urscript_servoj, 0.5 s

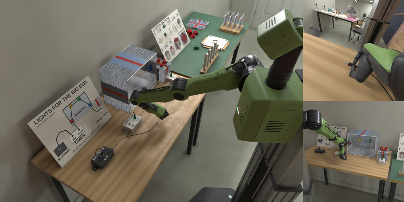R joints 48 18 16 -111 -166, 413 -386 36, -25 -29 -92, -89 44 11, 1, tips 18 34 106, 19 56 108, 6 44 67, -10 41 59. Torso joints 794. Base. Camera 421 655 1133, 4 -73 -68, -100 -5 -1
servoj([0.8377, 0.3164, 0.2716, -1.9440, -2.9049])
rq_move(253)
set_thumb([0.018, 0.034, 0.106])
set_index([0.019, 0.056, 0.108])
set_middle([0.006, 0.044, 0.067])
set_ring([-0.010, 0.041, 0.059])
set_torso([0.794])
set_base([0.000, 0.000, 0.0000])

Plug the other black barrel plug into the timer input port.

servoj([0.8578, 0.3159, 0.2402, -1.9434, -2.9034])
rq_move(255)
set_thumb([0.018, 0.037, 0.105])
set_index([0.019, 0.053, 0.106])
set_base([0.000, 0.000, -0.0002])
